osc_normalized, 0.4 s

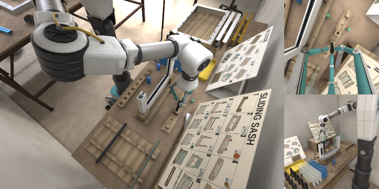R 574 -178 970, -1 0 -100, 100 -7 -1, 24, tips 0 -18 200, 16 9 200, -16 10 200. Base. Camera 610 -532 1590, -31 40 -86, 86 51 -7

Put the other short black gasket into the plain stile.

[0.000, 0.000, 0.000, 0.000, 0.000, 0.000, 1.00, 0.000, 0.031, 0.000, -0.029, -0.017, 0.000, 0.029, -0.017, 0.000, 0.000, 0.000, 0.000]
